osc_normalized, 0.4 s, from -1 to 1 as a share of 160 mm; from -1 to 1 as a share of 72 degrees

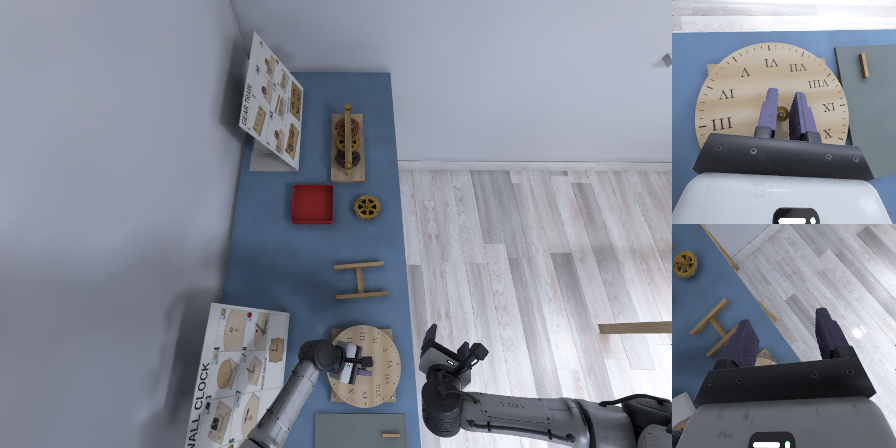R 205 -266 234, 66 -38 -64, -50 -87 0, 71. L 136 -84 75, -20 -76 -61, -97 26 0, 18. Base. Head 0 69. Camera 216 0 984, 36 0 -93, 0 -100 0

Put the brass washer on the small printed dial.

[0.000, 0.000, 0.000, 0.000, 0.000, 0.000, -0.51, 0.001, 0.000, -0.082, 0.000, 0.000, 0.000, 0.70, 0.000, 0.000, 0.000, 0.000, 0.000]
